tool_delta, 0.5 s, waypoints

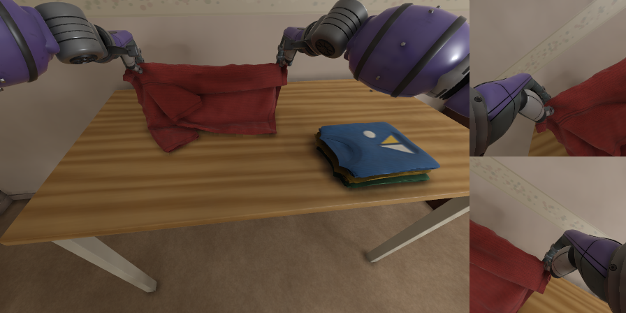R 140 189 581, -12 87 48, -10 -50 86, 0, tips 15 49 121, 21 57 126, 4 54 124, -13 50 122. L -271 188 536, -5 87 50, 10 50 -86, 0, tips 17 -44 122, 23 -60 126, 5 -58 126, -13 -52 122. Base. Head -6 45. Camera 377, 0 71 71, 100 0 0

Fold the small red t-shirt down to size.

R503495503498501500500t506530481i499474488m501491495r500501500 L496503504501500500501t503467480i496526488m500514493r500501500 B500500500
